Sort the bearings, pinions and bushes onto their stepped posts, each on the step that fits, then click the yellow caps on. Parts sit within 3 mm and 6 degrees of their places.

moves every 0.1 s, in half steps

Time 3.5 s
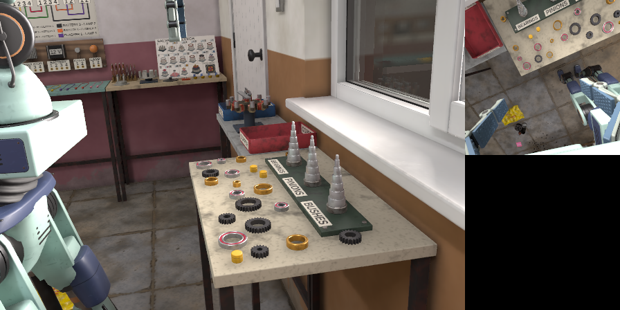C518 R469511525500600500501500400138e417413460

R500500500500500500460
R507506487500500500460
R517512470500498500460
R531520451500496500460
R542528431500496500460
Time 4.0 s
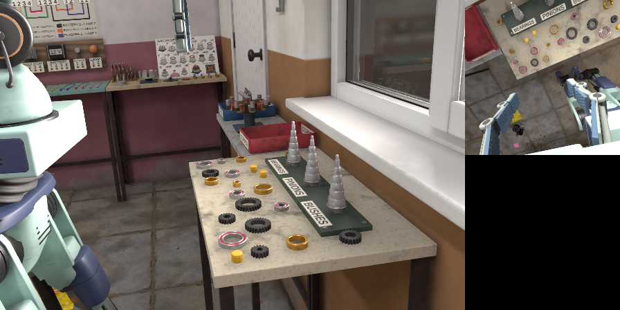C518 R473514517500600500503500400092e417412458

R546532422500494500472
R545532419500494500500
R545532419500494500500
R547532421498494499500
R547534421498494499500
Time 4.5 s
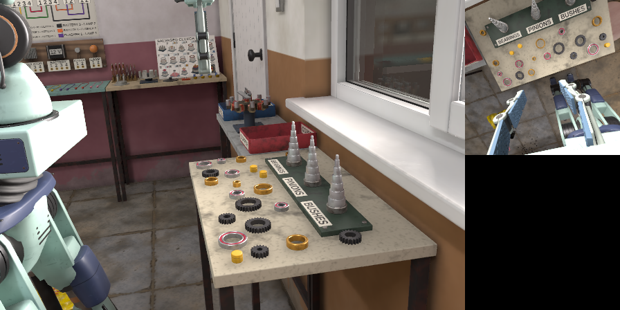C518 R486523495500600500509500400072e419412455

R547534421498494499500
R547532421500494500500
R546532422500494500500
R546532422498494499500
R546532422498494499500
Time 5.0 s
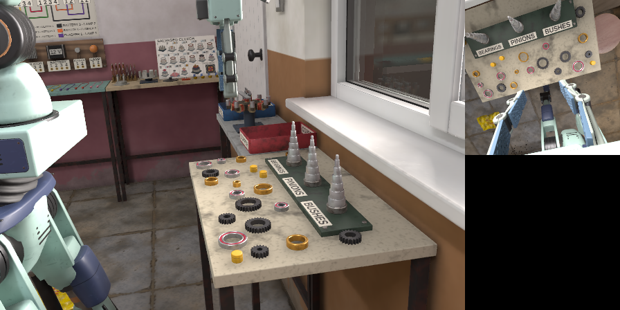C518 R498533473499600500515500401072e427414452

R538526434498496499500
R530520448500496497500
R517512470
R505504489
hold
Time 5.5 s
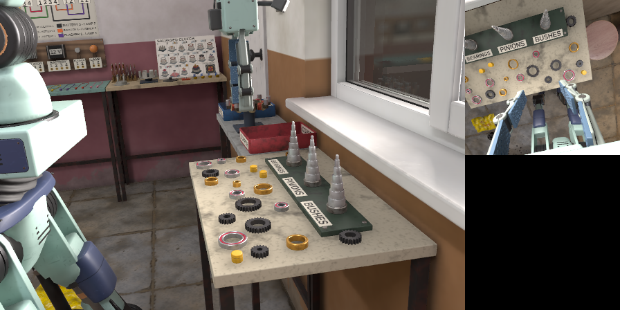C518 R504537463500600501517500402072e433416450

hold
R500500500
B503503500
B510510500
B519518500
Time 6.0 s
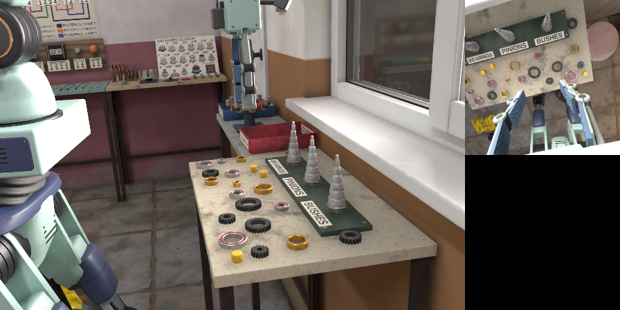C518 R506536465501600500517500402072e434416452

R502502504499500502500 B523522500
B522521500
R500500500 B515514500
hold
hold
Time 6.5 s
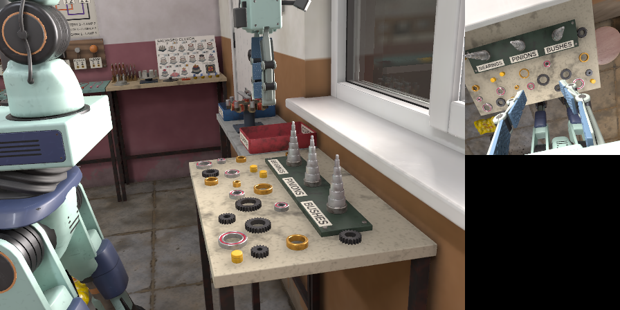C518 R515537474500600500517500402072e444416461

hold
hold
hold
hold
R493516485
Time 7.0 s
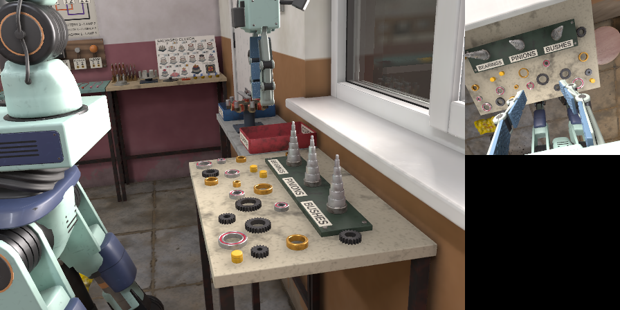C518 R514537473500600500517500402072e443416460

R485536470
R478554452
R475564443
R471570440
R470572439
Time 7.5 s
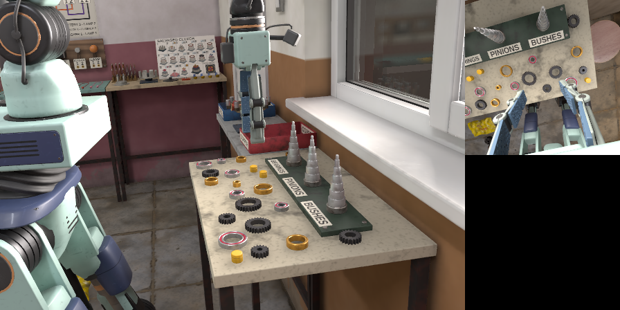C518 R508552461500600500517500402072e448418457

R471570437
R471570437
R471570437
R471570440
R474570444
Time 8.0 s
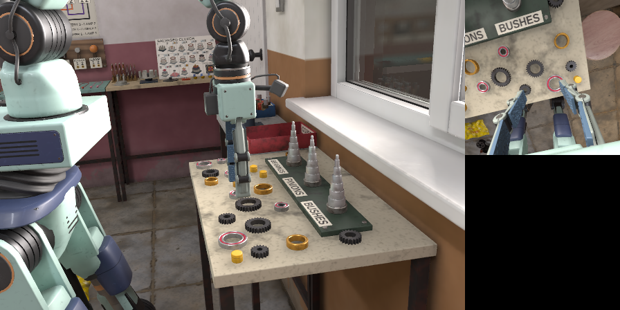C518 R499573442500600500517500402072e459424449

R476570448
R482562463
R488546479
R494524491
hold
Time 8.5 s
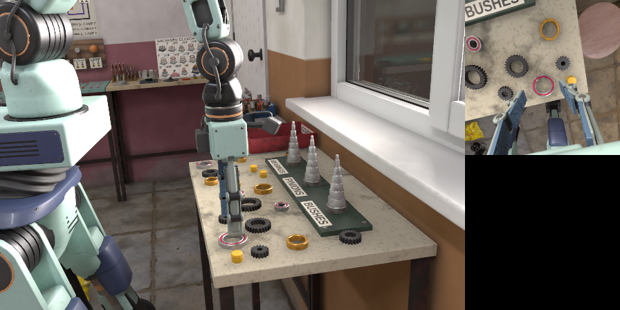C518 R496586435500600500517500402072e468432442

R500500500
hold
R500502500
R500514500
R500526497
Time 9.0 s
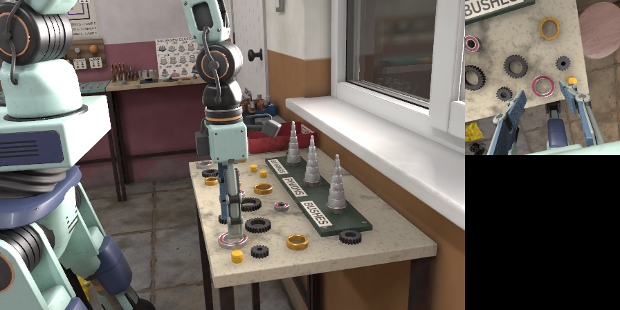C518 R496588435500600500517500402072e470433442

R500530497
R501526498
R500518500
R502512501500500500470
R500506500
